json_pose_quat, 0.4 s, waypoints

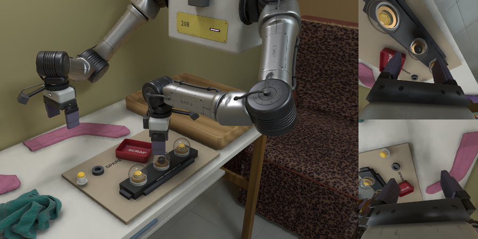R 525 -184 182, 0 0 -100, 0 -100 0, 94. L 366 74 122, 0 0 -100, 80 60 0, 71. Base. Camera 990 679 683, -67 -57 -48, -65 76 1
{"right": {"position": [0.525, -0.184, 0.182], "rotation": [0.001, 1.000, 0.000, 0.000], "gripper": 0.094}, "left": {"position": [0.366, 0.074, 0.122], "rotation": [0.001, 0.447, 0.894, 0.002], "gripper": 0.071}, "base": [0.000, 0.000, 0.000]}

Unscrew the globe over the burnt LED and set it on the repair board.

{"left": {"position": [0.365, 0.075, 0.066], "rotation": [0.001, 0.447, 0.895, 0.002]}}
